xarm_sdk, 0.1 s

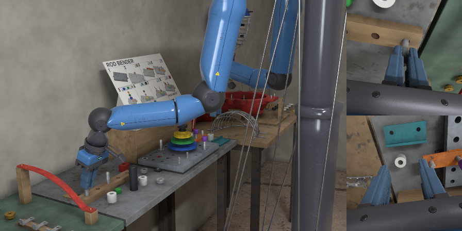R 413 -272 137, 0 0 -100, -11 99 0, 46. L 429 484 63, 34 4 -94, -10 99 0, 10. Base. Camera -472 1233 546, 58 -78 -23, -80 -59 -2
right.set_servo_cartesian([413.3, -271.7, 136.8, -180.0, -0.2, -173.9])
right.set_gripper_position(416)
left.set_servo_cartesian([429.4, 483.5, 63.0, -180.0, 20.1, -174.0])
left.set_gripper_position(94)
base.move(0.0, 0.0, 0.0)

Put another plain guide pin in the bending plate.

right.set_servo_cartesian([413.0, -271.9, 136.8, -180.0, -0.2, -173.9])
left.set_servo_cartesian([429.5, 482.3, 88.1, -179.9, 20.0, -174.5])
left.set_gripper_position(4)
base.move(0.1, -0.1, 0.0)
